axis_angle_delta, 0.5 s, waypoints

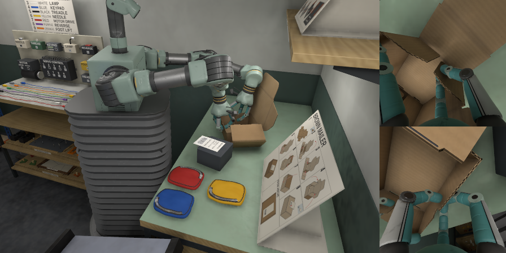R 477 -3 51, 17 1 -99, -98 -9 -17, 0, tips 0 -9 132, 5 6 132, -6 6 132. L 572 122 48, -24 -4 -97, 25 96 -10, 68, tips 0 3 145, 97 -56 128, -4 -10 147. Base. Camera 304 -1028 645, 1 87 -49, 100 -1 1

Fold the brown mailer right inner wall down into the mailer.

right position: 0.2 0.1 0.0; rotation: 0.19 -0.96 0.21 0.5; gripper: 1.4; thumb: 0.0 1.8 -1.6; index: -2.1 -1.6 -2.5; middle: 2.2 -1.5 -2.4
left position: -0.2 -0.1 -1.2; rotation: 0.21 -0.97 -0.09 4.0; gripper: 5.7; thumb: 0.0 -1.0 -0.6; index: 0.2 -0.1 -0.2; middle: 0.6 1.3 -0.5
base: 0.0 0.0 0.0
